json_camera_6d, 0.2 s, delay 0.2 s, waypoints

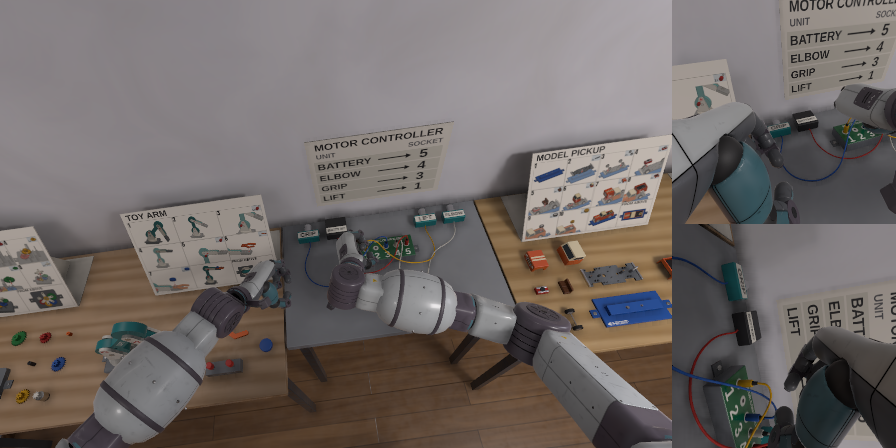R 99 73 1078, 65 0 76, -48 -78 41, 11, tips 24 36 133, 26 81 135, 8 55 93. L -127 177 972, 53 42 74, 11 82 -56, 10, tips 24 -36 133, 26 -80 135, 9 -54 93. Base. Camera 1077, -8 -55 -83
{"right": {"position": [0.099, 0.073, 1.078], "rotation": [-0.594, 0.627, 0.504, -0.476, -0.779, 0.409], "gripper": 0.011, "thumb": [0.024, 0.036, 0.133], "index": [0.026, 0.081, 0.135], "middle": [0.008, 0.055, 0.093]}, "left": {"position": [-0.127, 0.177, 0.972], "rotation": [0.842, -0.374, -0.389, 0.109, 0.825, -0.555], "gripper": 0.010, "thumb": [0.024, -0.036, 0.133], "index": [0.026, -0.080, 0.135], "middle": [0.009, -0.054, 0.093]}, "base": [0.000, 0.000, 0.000]}

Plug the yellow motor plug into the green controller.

{"right": {"position": [0.195, 0.071, 1.039], "rotation": [-0.734, 0.569, 0.371, -0.416, -0.809, 0.416], "gripper": 0.012, "thumb": [0.024, 0.035, 0.133], "index": [0.026, 0.080, 0.135], "middle": [0.008, 0.055, 0.092]}, "left": {"position": [-0.127, 0.177, 0.972], "rotation": [0.843, -0.373, -0.387, 0.109, 0.824, -0.556], "gripper": 0.011, "thumb": [0.024, -0.036, 0.133], "index": [0.026, -0.080, 0.135], "middle": [0.009, -0.054, 0.093]}, "base": [0.000, 0.000, 0.000]}
